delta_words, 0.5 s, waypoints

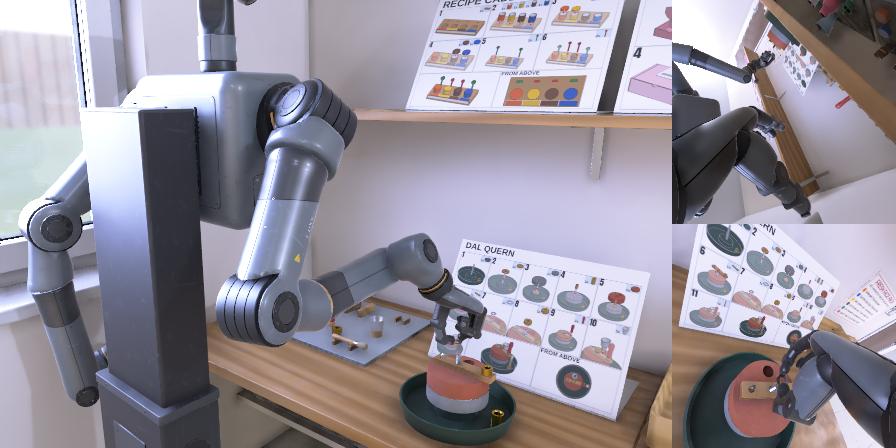R 237 465 976, 2 100 2, 96 -3 29, 5, tips 18 30 108, 25 58 109, 6 45 63, -14 43 56. L -374 500 1177, 33 -32 89, -89 22 41, 96, tips 17 13 122, 29 -106 123, 6 -107 125, -18 -107 121. Base. Camera 614, 0 23 97, 100 0 0

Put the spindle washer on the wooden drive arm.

R right 4 down 18 near 7 cw 1 close 5t501505498i500496497m500500500r500500500 L right 0i500500500m500500500 B500500500
